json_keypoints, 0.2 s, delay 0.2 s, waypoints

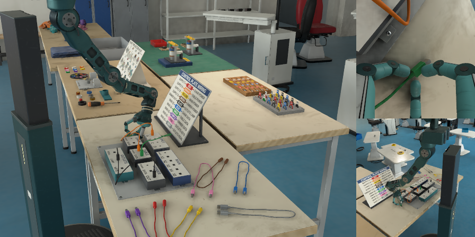R 378 -3 827, -46 32 -83, 16 95 28, 23, tips 0 -20 136, 17 10 137, -17 10 136. Base. Camera -607 -1788 1744, 54 75 -37, 81 -58 0
{"arm": {"points": [432.7, -40.9, 926.6, 374.5, -23.2, 821.0, 381.2, 17.4, 832.8], "thumb": [0.0, -19.5, 136.2], "index": [17.2, 9.9, 136.7], "middle": [-17.1, 9.9, 135.7]}, "base": [0.0, 0.0, 0.000]}

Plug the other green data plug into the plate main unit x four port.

{"arm": {"points": [431.4, -40.9, 922.1, 373.8, -17.3, 818.4, 378.7, 11.8, 826.8], "thumb": [0.0, -13.8, 137.1], "index": [10.7, 6.1, 136.7], "middle": [-14.1, 7.9, 136.7]}, "base": [-0.1, 0.0, -0.001]}
